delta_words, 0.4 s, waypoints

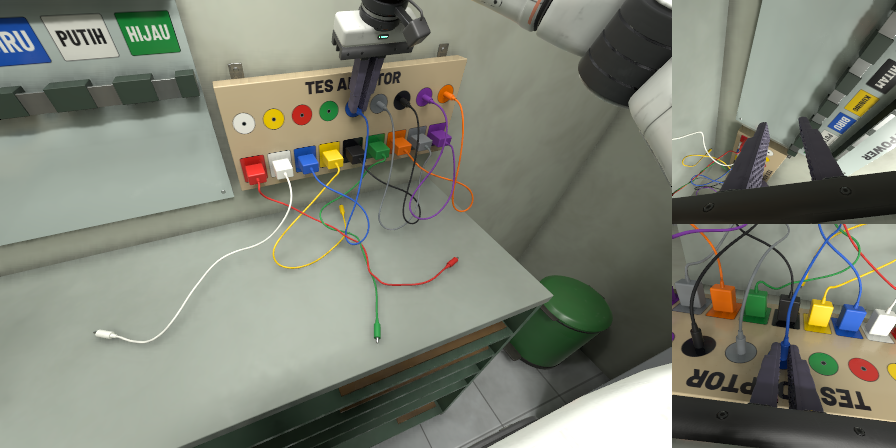R 45 222 594, -13 92 37, -94 1 -35, 10. L -491 250 169, 14 12 98, -56 -81 18, 40. Base. Head -22 43. Camera 496, 0 68 73, 100 0 0

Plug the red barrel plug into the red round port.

R right 1 down 1 near 3 tipaway 0 open 16 L right 0 B500500500 E500500
